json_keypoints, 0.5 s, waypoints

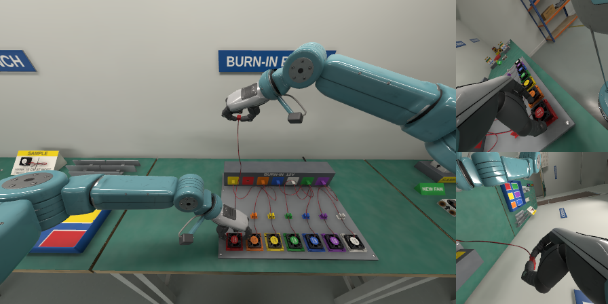R 608 -28 316, 58 6 -81, 1 100 8, 2, tips 18 34 106, 19 56 108, 7 45 63. L 393 -20 32, 0 -4 -100, 0 100 -4, 31, tips 15 -15 124, 15 -80 125, 7 -44 74. Base. Head 0 37. Camera 176 0 516, 80 0 -60, 0 -100 0
{"right": {"points": [538.3, -35.4, 413.1, 608.2, -39.1, 315.0, 608.4, -17.7, 316.7], "thumb": [18.3, 33.8, 106.5], "index": [18.6, 55.6, 107.9], "middle": [6.7, 45.1, 63.1]}, "left": {"points": [392.5, -16.1, 151.4, 392.6, 5.1, 30.6, 392.6, -46.1, 32.5], "thumb": [15.0, -15.4, 124.4], "index": [15.3, -79.5, 125.4], "middle": [6.6, -43.6, 73.5]}, "base": [0.0, 0.0, 0.000], "head": [0.002, 0.643]}

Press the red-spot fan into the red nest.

{"right": {"points": [538.5, -35.4, 413.2, 608.2, -38.4, 315.0, 608.4, -18.4, 316.6], "thumb": [17.3, 40.8, 103.5], "index": [20.8, 45.9, 101.2], "middle": [6.7, 45.2, 63.0]}, "left": {"points": [392.7, -15.2, 154.4, 392.6, 4.0, 33.7, 392.5, -42.9, 35.4], "thumb": [15.1, -18.5, 124.4], "index": [15.3, -74.7, 125.5], "middle": [6.7, -43.6, 73.7]}, "base": [0.0, -0.1, 0.000]}
